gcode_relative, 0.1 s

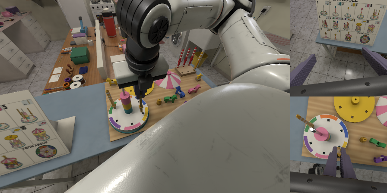R 332 -174 206, 23 -9 -97, -33 -94 1, 9. L 234 420 351, 64 0 -76, 0 -100 0, 128. Base. Head -37 52. Camera 130 -46 497, 49 -38 -78, -61 -80 0

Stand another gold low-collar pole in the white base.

T1 G91 G1 X-2.9 Y20.0 Z-5.2 A0.0 B0.0 C0.0 S0.0
